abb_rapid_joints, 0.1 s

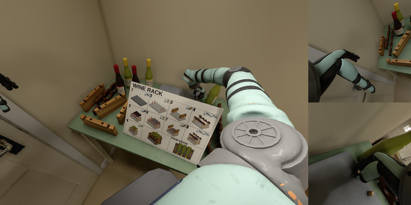R joints 58 71 -88 59 -135 99 -78, 400 -610 37, -4 2 -100, -60 -80 0, 4, tips 13 29 104, 20 45 105, 5 48 105. L joints 98 71 -68 115 108 -99 98, 477 176 378, 0 0 -100, -100 0 0, 81, tips 13 10 103, 18 -89 104, 3 -90 105. Torso joints 338. Base. Head -32 46. Camera 83 -43 607, 56 -36 -74, -52 -85 2
T_ROB_R: MoveAbsJ [57.8,70.6,-87.6,58.8,-134.5,99.2,-78.0], vmax, fine, tool0;
T_ROB_R: g_MoveTo 4.2;
T_ROB_R: Set_thumb [12.7,29.5,103.9];
T_ROB_R: Set_index [20.2,44.8,105.1];
T_ROB_R: Set_middle [5.0,47.7,104.8];
T_ROB_L: MoveAbsJ [97.8,71.0,-68.0,114.9,108.2,-98.5,97.7], vmax, fine, tool0;
T_ROB_L: g_MoveTo 80.6;
T_ROB_L: Set_thumb [12.7,10.3,103.3];
T_ROB_L: Set_index [17.8,-89.0,104.3];
T_ROB_L: Set_middle [3.4,-89.5,105.2];
Set_torso [337.7];
Set_base [0.0,0.0,0.0];
Set_head [-31.5,45.8];

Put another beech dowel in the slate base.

T_ROB_R: MoveAbsJ [57.8,70.5,-87.6,58.6,-134.5,99.1,-78.0], vmax, fine, tool0;
T_ROB_R: g_MoveTo 6.3;
T_ROB_R: Set_thumb [12.7,29.2,103.8];
T_ROB_R: Set_index [20.2,46.8,105.0];
T_ROB_R: Set_middle [5.0,49.7,104.8];
T_ROB_L: MoveAbsJ [97.8,71.0,-68.1,114.8,108.3,-98.5,97.7], vmax, fine, tool0;
